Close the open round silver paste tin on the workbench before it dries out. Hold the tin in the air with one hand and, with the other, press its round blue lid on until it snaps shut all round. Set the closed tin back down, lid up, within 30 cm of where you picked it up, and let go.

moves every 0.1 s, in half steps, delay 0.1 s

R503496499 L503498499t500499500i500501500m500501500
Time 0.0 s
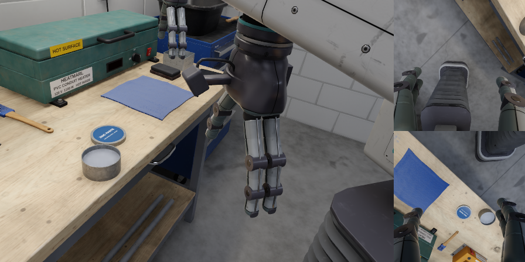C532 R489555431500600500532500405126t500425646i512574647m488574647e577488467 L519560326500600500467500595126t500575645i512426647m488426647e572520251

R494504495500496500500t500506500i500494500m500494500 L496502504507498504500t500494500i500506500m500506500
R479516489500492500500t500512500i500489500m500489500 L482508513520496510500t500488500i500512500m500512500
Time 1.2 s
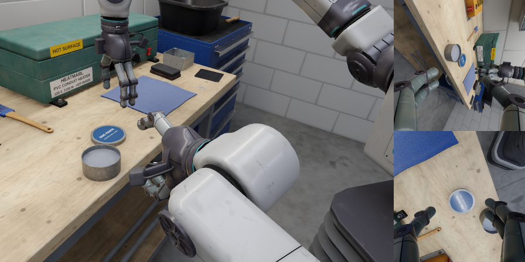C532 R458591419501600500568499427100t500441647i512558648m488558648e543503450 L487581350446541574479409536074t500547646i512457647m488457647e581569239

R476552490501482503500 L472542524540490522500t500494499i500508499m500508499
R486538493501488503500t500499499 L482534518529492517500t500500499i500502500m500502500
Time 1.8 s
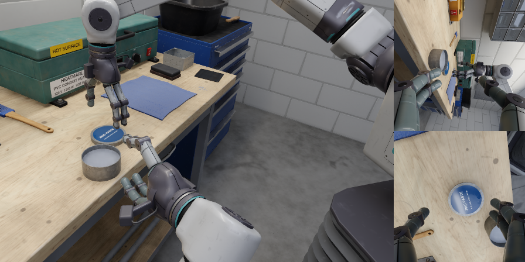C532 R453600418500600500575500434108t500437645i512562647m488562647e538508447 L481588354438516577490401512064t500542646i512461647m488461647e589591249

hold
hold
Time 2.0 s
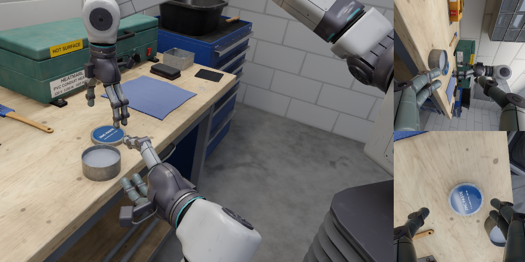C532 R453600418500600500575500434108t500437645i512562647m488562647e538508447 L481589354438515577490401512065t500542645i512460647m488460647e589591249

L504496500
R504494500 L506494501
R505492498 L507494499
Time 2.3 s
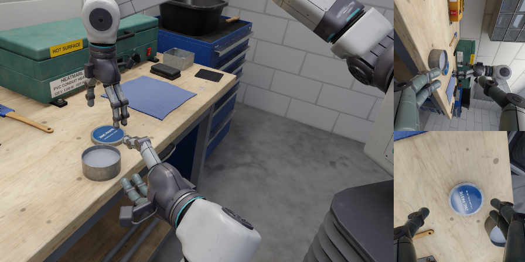C532 R453600418500600500575500434108t500437645i512562647m488562647e538508447 L481588355438515577490401512065t500542645i512460647m488460647e589591249

hold
hold
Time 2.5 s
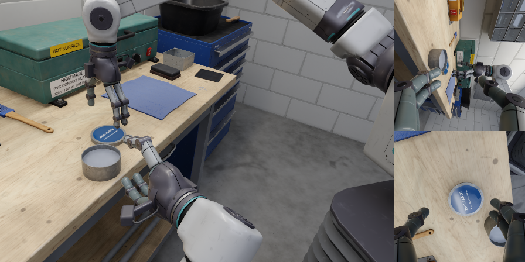C532 R454600418500600500575500434108t500437645i512562647m488562647e538507447 L481588354438515577490401512065t500542645i512460647m488460647e589591249

hold
R511510492
R518524487
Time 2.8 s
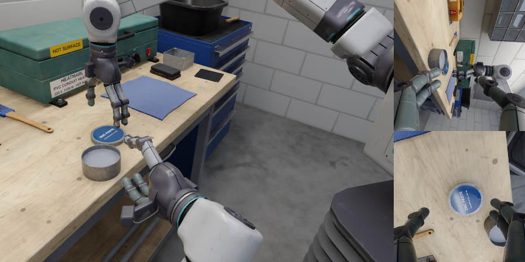C532 R454600418500600500575500434108t500437645i512562647m488562647e538508447 L481588354438515577490401512065t500542645i512460647m488460647e589591249

R520536488
R513540491t500504500i500497500m500497500
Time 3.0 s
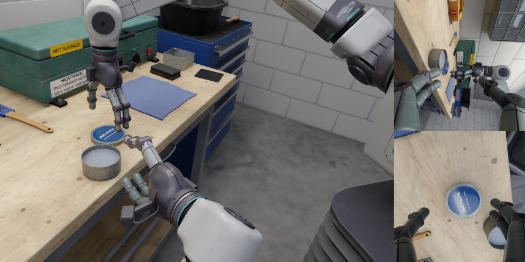C532 R455604416500600500575500434108t500437645i512562647m488562647e538508447 L481588354438515577490401512065t500542645i512460647m488460647e589591249

R510540494t500509500i500491500m500491500
R504536496t500512500i500488500m500488500
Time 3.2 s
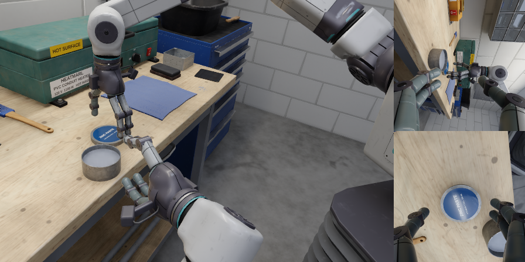C532 R456609416500600500575500434104t500439645i512560647m488560647e537510446 L481588354438515577490401512065t500542645i512460647m488460647e589591249

R504526497i500488500m500488500
R503516499t500506500i500495500m500495500
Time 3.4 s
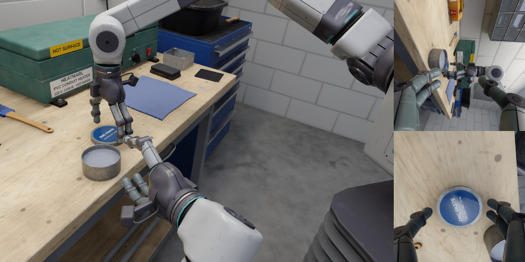C532 R457613415500600500575500434089t500447645i512552647m488552647e536511446 L481588354438516577490401512065t500542645i512460647m488460647e589591248

Rt500495500i500499500m500499500
Rt500497501i500498501m500496501
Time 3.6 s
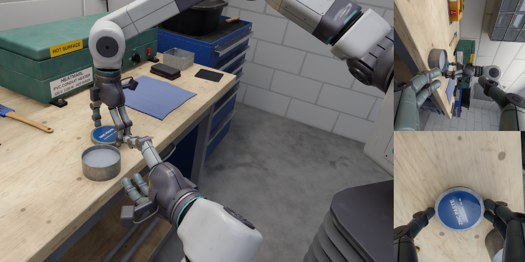C532 R457614415500600500575500434088t500446645i512550646m488551646e536512446 L482588354438515577490401512065t500542645i512460647m488460647e589591249

Rt500502501i500495500m500494500
Rt500508501i500489500m500489500
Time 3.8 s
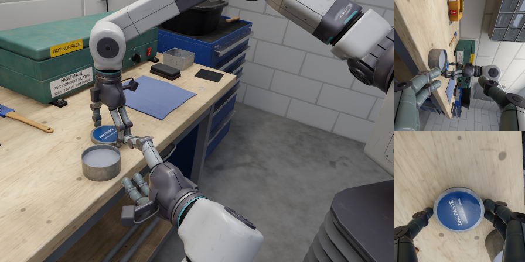C532 R457614415500600500575500434089t500444646i512550647m488550647e536512446 L481588354438515577490401512065t500542645i512460647m488460647e589591249

Rt500510500
Rt500510500m500490500
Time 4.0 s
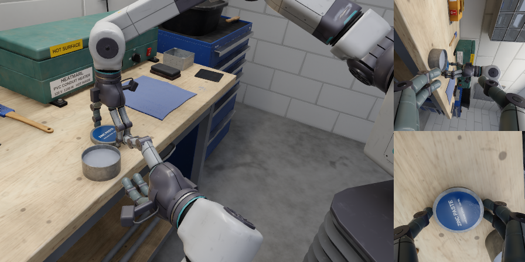C532 R457614415500600500575500434085t500445646i512547646m488548646e536512446 L481588354438515577490401512065t500542645i512460647m488460647e589591249

Rt500511500m500490500
hold
R503496499t500510500
R504482497
R503464495
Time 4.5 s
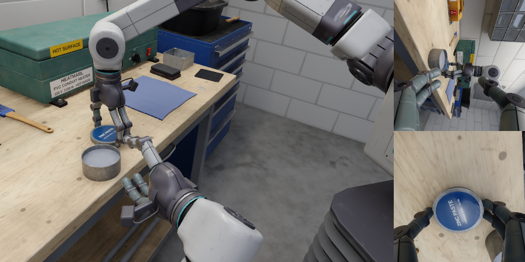C532 R457614415500600500575500434085t500446646i512547646m488548646e536511446 L481588354438515577490401512065t500542645i512460647m488460647e589591249

R505444482
R507436468
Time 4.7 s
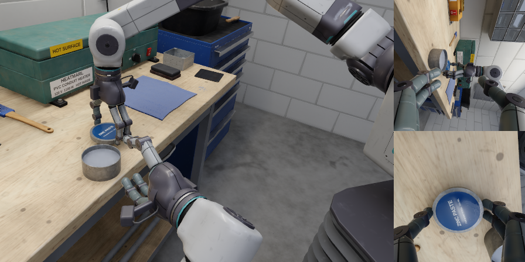C532 R457610415500600500575500434085t500445645i512547647m488548646e537509446 L481588355438516577490401512065t500542645i512460647m488460647e589591248

R508436444e497480479
R509444424e491488473 L503496499
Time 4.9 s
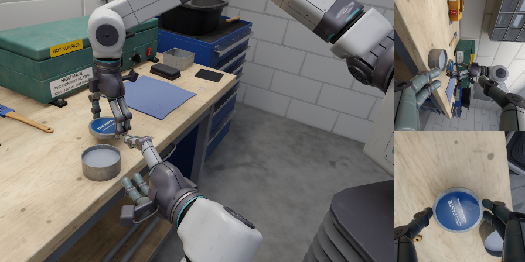C532 R457603411500600500575500434085t500445645i512547647m488548646e538506444 L481588354438515577490401512065t500542645i512460647m488460647e589591248

R511462411501498498500e485498468
R512480405e478514469
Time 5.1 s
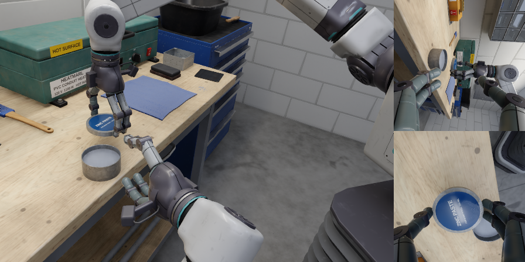C532 R458598402500600500575500434085t500445645i512547647m488548646e537505442 L481588354438515577490401512065t500542645i512460647m488460647e589591249

R512498410e475518465
R511508425e477518466
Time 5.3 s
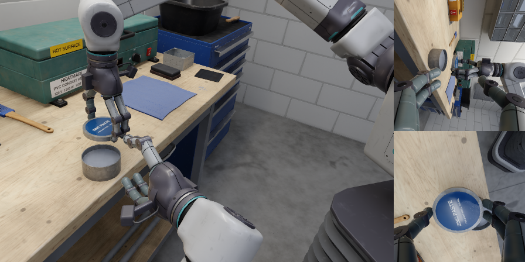C532 R459597392500600500576500435085t500445645i512547647m488548646e534506438 L481588354438515577490401512065t500542645i512460647m488460647e589591249

R509516446e479524476
R506518465e482524482
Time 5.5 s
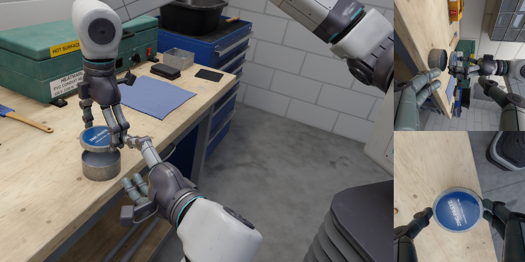C532 R460599385500600501576500435085t500445645i512547647m488548646e532508436 L481588355438515577490401512065t500542645i512460647m488460647e589591249

R505512487
hold
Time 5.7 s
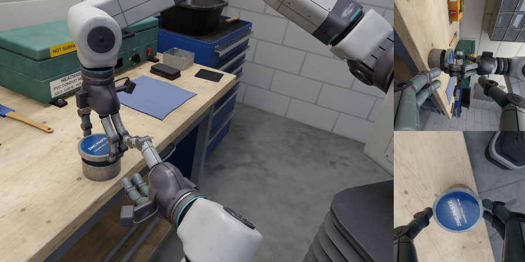C532 R460601382501600500576500435085t500445645i512547647m488548646e532509435 L481588355438515577490401512065t500542645i512460647m488460647e588591249

hold
hold
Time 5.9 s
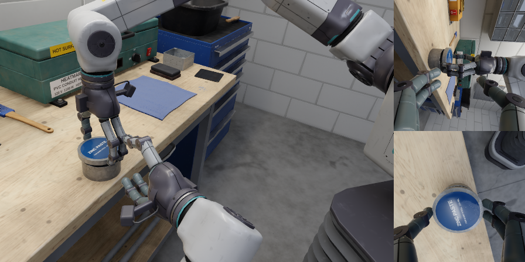C532 R460602382500600500576500435085t500445645i512547647m488548646e532509435 L481588355438516577490401512065t500542645i512460647m488460647e588591249

R510500498508500511500
R515506496515500519500e505484494
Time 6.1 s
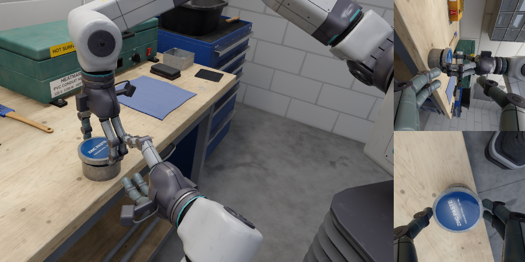C532 R461602382496600504576506435085t500445645i512547647m488548646e532508435 L481588355438516577490401512065t500542645i512460647m488460647e588591249

R514506494512500515500e500496496
R506506496e493512496
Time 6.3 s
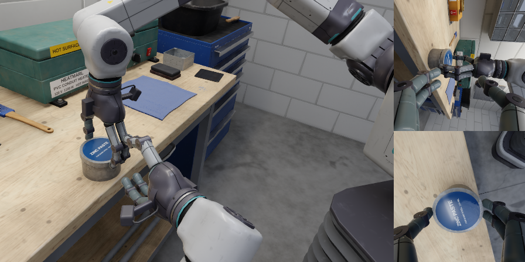C532 R462603382492599507575511435085t500445645i512547647m488548646e533507435 L481588354438515577490401512065t500542645i512460647m488460647e589591249

R499504502e493512496
R497502505e493512496
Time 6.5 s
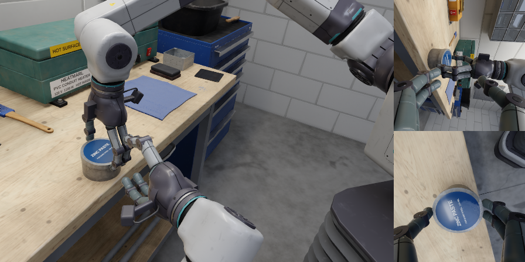C532 R462604382491599507575511435085t500445645i512547647m488548646e532508435 L481588354438515577490401512065t500542645i512460647m488460647e589591249

R497498505
R497498505
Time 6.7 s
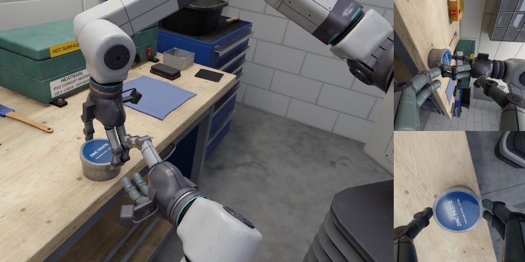C532 R461604383492599507575511435085t500445645i512547647m488548646e532508435 L481588355438516577490401512065t500542645i512460647m488460647e589591249

R498496504497500496500
R499498502496500496500
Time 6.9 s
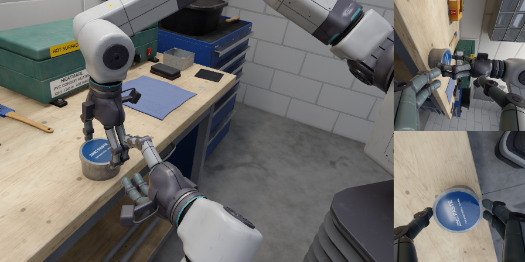C532 R461604383493600507575510435085t500445645i512547647m488548646e532509436 L481588354438515577490401512065t500542645i512460647m488460647e589591249

R499500502495500493500
R501502503491500491500
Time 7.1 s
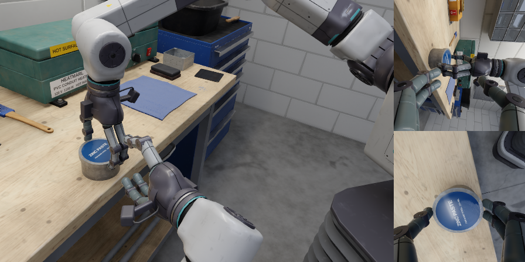C532 R460605383496600504576505435085t500445645i512547647m488548646e532510436 L481588355438516577490401512065t500542645i512460647m488460647e589591249

R502502501493500492500
R503500499494500495500
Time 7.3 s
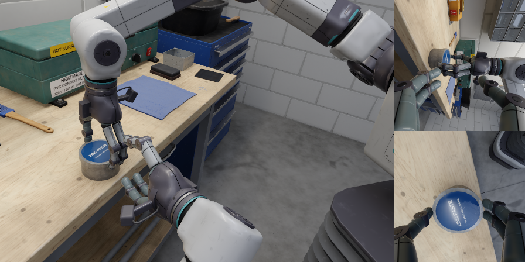C532 R460605384498600501576502435085t500445645i512547647m488548646e531512437 L481588355438516577490401512065t500542645i512460647m488460647e589591249

hold
hold
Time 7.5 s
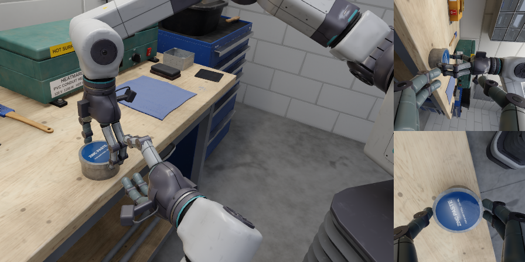C532 R460605383500600500576500435085t500445645i512547647m488548646e531513437 L481588355438516577490401512065t500542645i512460647m488460647e589591249

R504496497500500500500
hold
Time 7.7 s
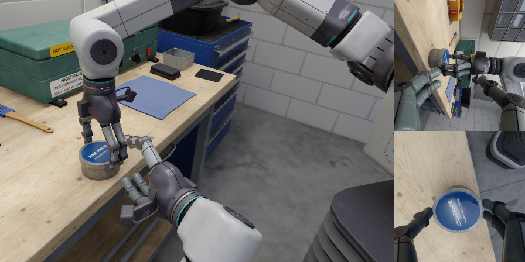C532 R460605383500600500576500435085t500445645i512547647m488548647e531513437 L481588355438515577490401512065t500542645i512460647m488460647e589591249

Rt500508501i500494500m500493500
R503496499t500503500i500498500m500498500
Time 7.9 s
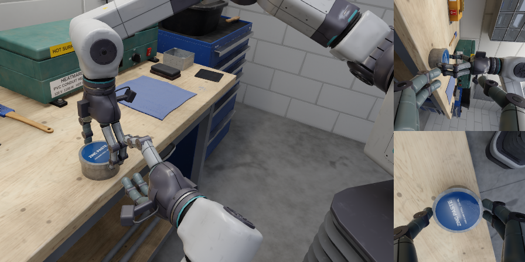C532 R460605383500600500576500434085t500445645i512547647m488548647e531513437 L481588355438515577490401512065t500542645i512460647m488460647e589591249

R503494499t500499500i500501500m500501500
Rt500499500i500502500m500502500
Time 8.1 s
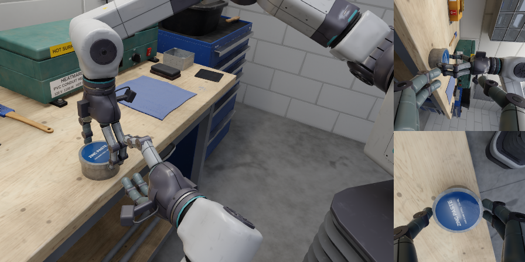C532 R460605383500600500576500435088t500444645i512548647m488549646e531513437 L481588355438515577490401512065t500542645i512460647m488460647e589591249

Rt500499500i500502500m500502500
Rt500498500i500503500m500503500
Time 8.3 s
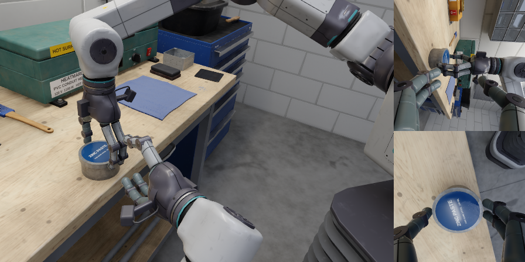C532 R460605383500600500576500435089t500443645i512548647m488550647e531513437 L481588355438515577490401512065t500542645i512460647m488460647e589591249

R503498499t500495500i500507500m500506500
R503508499499500502500i500509500m500508500
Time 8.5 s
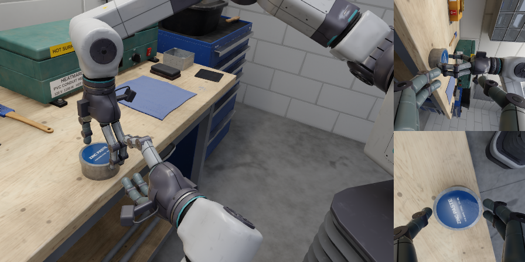C532 R460605383500600500576500435094t500441645i512551647m488552647e531513437 L481588355438515577490401512065t500542645i512460647m488460647e589591249

R502520501496500503500t500499500m500506500
R499528502496500504500
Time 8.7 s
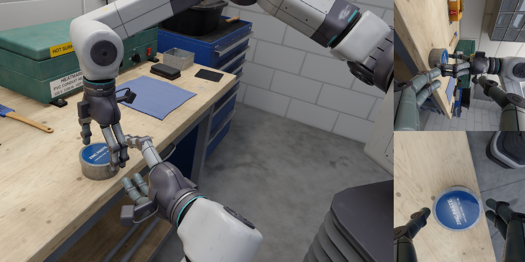C532 R460608383499600499576500435101t500439645i512557647m488557647e531514438 L481588354438515577490401512065t500542645i512460647m488460647e589591249

R497530501496502504500t500509500i500497500m500497500
R500528500496502504500t500514500i500490500m500491500
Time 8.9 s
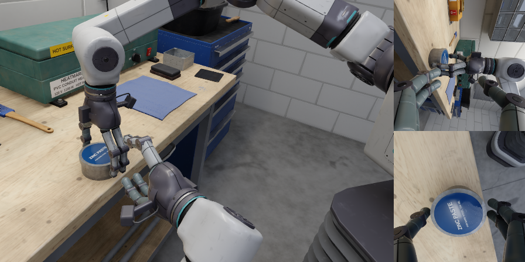C532 R459611384498600497575500434098t500442645i512557647m488557647e531515438 L481588355438516577490401512065t500542645i512460647m488460647e589591249

R501518498t500513500i500488500m500488500
R503506499i500488500m500488500
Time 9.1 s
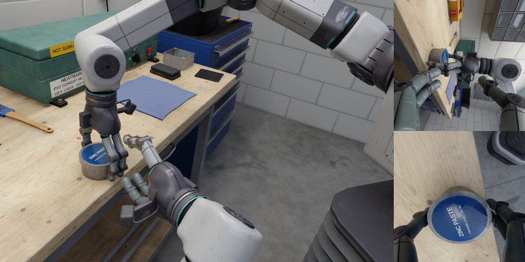C532 R459614384497600496575500434082t500451645i512549647m488550647e530516439 L481588355438516577490401512065t500542645i512460647m488460647e589591249

Rt500494500i500501500m500501500
R503498499t500497500i500499500m500501500
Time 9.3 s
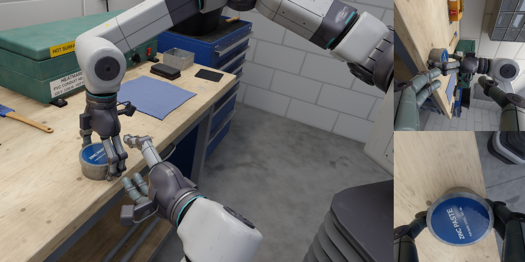C532 R459614384496600496575500434083t500448646i512548647m488548647e530516438 L481588355438515577490401512065t500542645i512460647m488460647e589591249

Rt500503500i500498500m500498500
Rt500506500i500495500m500495500
Rt500507501i500490500m500491500
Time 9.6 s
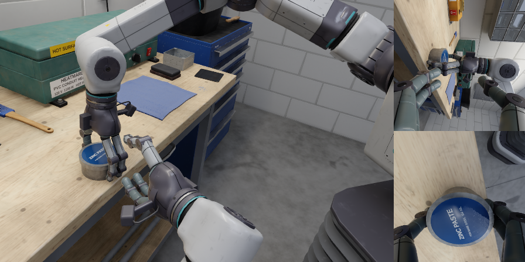C532 R459614384497600496575500434081t500450645i512548646m488547647e530517438 L481588355438515577490401512065t500542645i512460647m488460647e589591249

Rt500508500i500489500m500491500
Rt500508500
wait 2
R503488499 L501498503
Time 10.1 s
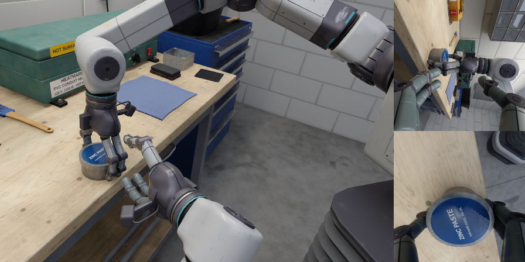C532 R459614384497600496575499434079t500451645i512547646m488547647e530517438 L481588355438515577490401512065t500542645i512460647m488460647e589591249

R503478499501496503500 L496502507
R503464499501480503500 L494504513
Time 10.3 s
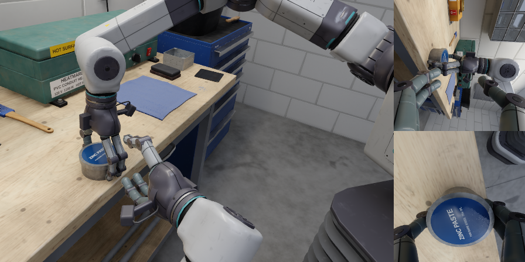C532 R459613384497600496575500434079t500451645i512546647m488546647e531516439 L481589355438516577490401512065t500542645i512460647m488460647e588591250

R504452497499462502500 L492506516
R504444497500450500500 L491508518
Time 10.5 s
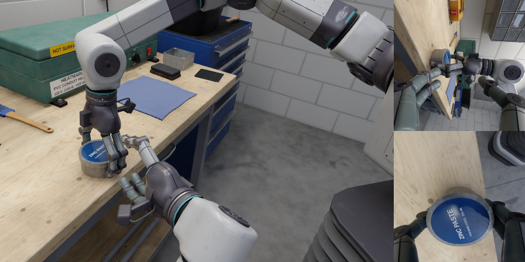C532 R459610384496600496581500441079t500451645i512546647m488546647e531515440 L480589357438515577490401512065t500542645i512460647m488460647e588592252

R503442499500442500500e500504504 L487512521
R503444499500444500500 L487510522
